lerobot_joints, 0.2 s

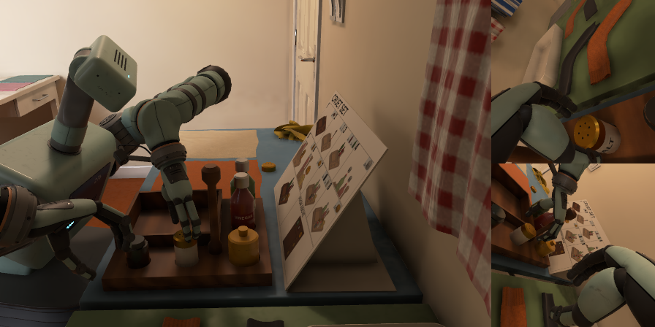R joints 137 142 -80 126 159 -75 -21, 416 -356 173, 38 14 -91, 52 79 34, 40, tips 13 13 104, 18 66 105, 4 65 105. L joints 141 34 -77 108 106 -79 82, 450 -146 98, 5 3 -100, -62 78 -1, 58, tips 13 -4 105, 17 -74 106, 4 -74 105. Torso joints 46. Base. Camera 671 -783 482, -15 92 -37, 99 15 -2
{"right_j1.pos": 136.9, "right_j2.pos": 142.2, "right_j3.pos": -80.0, "right_j4.pos": 126.4, "right_j5.pos": 159.4, "right_j6.pos": -74.7, "right_j7.pos": -20.9, "right_grip.pos": 50, "right_thumb_x.pos": 12.7, "right_thumb_y.pos": 13.1, "right_thumb_z.pos": 104.3, "right_index_x.pos": 17.6, "right_index_y.pos": 65.9, "right_index_z.pos": 105.1, "right_middle_x.pos": 3.6, "right_middle_y.pos": 65.4, "right_middle_z.pos": 105.3, "left_j1.pos": 141.4, "left_j2.pos": 34.0, "left_j3.pos": -77.0, "left_j4.pos": 107.6, "left_j5.pos": 105.8, "left_j6.pos": -78.9, "left_j7.pos": 82.3, "left_grip.pos": 72, "left_thumb_x.pos": 12.8, "left_thumb_y.pos": -3.9, "left_thumb_z.pos": 104.6, "left_index_x.pos": 17.5, "left_index_y.pos": -74.4, "left_index_z.pos": 105.5, "left_middle_x.pos": 3.6, "left_middle_y.pos": -74.4, "left_middle_z.pos": 105.4, "t1.pos": 45.6, "forward.pos": 0.0, "left.pos": 0.0, "turn_left.pos": 0.0}

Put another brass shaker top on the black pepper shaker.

{"right_j1.pos": 136.8, "right_j2.pos": 142.2, "right_j3.pos": -80.0, "right_j4.pos": 126.4, "right_j5.pos": 159.4, "right_j6.pos": -74.7, "right_j7.pos": -20.8, "right_grip.pos": 49, "right_thumb_x.pos": 12.9, "right_thumb_y.pos": 13.3, "right_thumb_z.pos": 104.1, "right_index_x.pos": 17.5, "right_index_y.pos": 65.9, "right_index_z.pos": 105.1, "right_middle_x.pos": 3.6, "right_middle_y.pos": 65.5, "right_middle_z.pos": 105.2, "left_j1.pos": 140.2, "left_j2.pos": 36.5, "left_j3.pos": -74.3, "left_j4.pos": 108.8, "left_j5.pos": 108.2, "left_j6.pos": -78.3, "left_j7.pos": 75.7, "left_grip.pos": 72, "left_thumb_x.pos": 13.0, "left_thumb_y.pos": -3.9, "left_thumb_z.pos": 104.6, "left_index_x.pos": 17.4, "left_index_y.pos": -74.1, "left_index_z.pos": 105.5, "left_middle_x.pos": 3.2, "left_middle_y.pos": -74.1, "left_middle_z.pos": 105.4, "t1.pos": 45.6, "forward.pos": 0.0, "left.pos": 0.0, "turn_left.pos": 0.0}
